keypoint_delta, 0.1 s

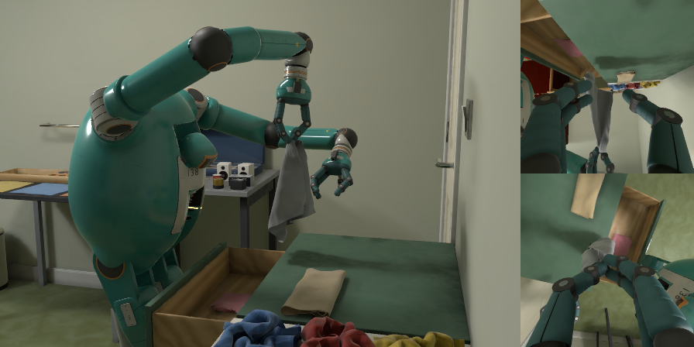R 73 164 1453, -10 97 -21, -99 -12 -9, 0, tips 0 -9 146, 12 3 148, -12 4 146. L 193 342 1630, -33 56 -76, 89 -9 -44, 43, tips 0 31 145, 12 -29 147, -12 -29 146. Base. Camera 1299, 0 17 98, 100 1 0

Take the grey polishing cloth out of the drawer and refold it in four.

R498500503503500495504499492t500514493i500487494m500491496 L502505499497499500497497500t500500500i500500500m500500500 B500500500
